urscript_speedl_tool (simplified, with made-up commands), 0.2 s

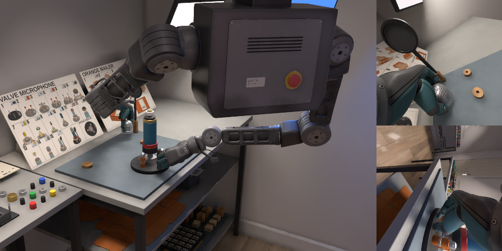R -76 701 1370, -58 62 53, -68 -1 -73, 4, tips 14 34 124, 15 62 125, 6 44 74, -10 40 66. L -249 667 1666, -1 100 0, -23 0 -97, 42, tips 15 -17 124, 24 -74 125, 6 -74 125, -10 -40 61. Base. Camera 738, 1 37 93, 100 -3 0

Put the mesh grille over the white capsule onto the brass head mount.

right: speedl(in_tool([0.000, 0.000, 0.000, 0.00, 0.00, 0.00]), a=5)
right: rq_move(241)
right: set_thumb([0.000, 0.000, 0.000])
right: set_index([0.004, -0.005, -0.003])
right: set_middle([0.000, 0.000, 0.000])
right: set_ring([0.000, 0.000, 0.000])
left: speedl(in_tool([-0.002, -0.001, -0.240, -0.02, 0.02, 0.16]), a=5)
left: rq_move(182)
left: set_thumb([0.000, 0.000, 0.000])
left: set_index([0.000, 0.000, 0.000])
left: set_middle([0.000, 0.000, 0.000])
left: set_ring([0.000, 0.000, -0.009])
set_base([0.000, 0.000, 0.00])
